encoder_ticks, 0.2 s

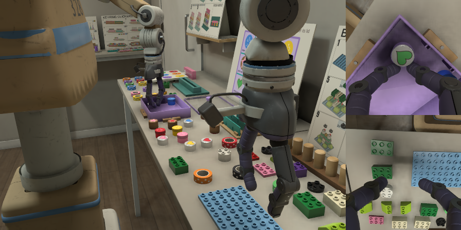R joints 108 51 -123 123 -68 -1 69, 312 -330 118, 0 0 -100, 0 100 0, 43, tips 0 -30 146, 0 29 146. L joints 90 62 -122 100 -58 -5 -9, 327 434 23, 0 0 -100, 72 69 0, 8, tips 0 13 146, 0 -12 147. Torso joints 589. Base. Camera 111 -656 363, 23 92 -33, 96 -26 -5
3280,2632,646,3453,1275,2035,2830,43,0,-30,146,0,29,146,3074,2750,661,3185,1387,1986,1943,8,0,13,146,0,-12,147,589,0,0,2048

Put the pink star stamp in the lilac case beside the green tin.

3280,2631,646,3452,1275,2035,2830,43,0,-30,146,0,29,146,3073,2757,659,3187,1388,1985,1937,8,0,12,145,0,-12,146,589,0,0,2048
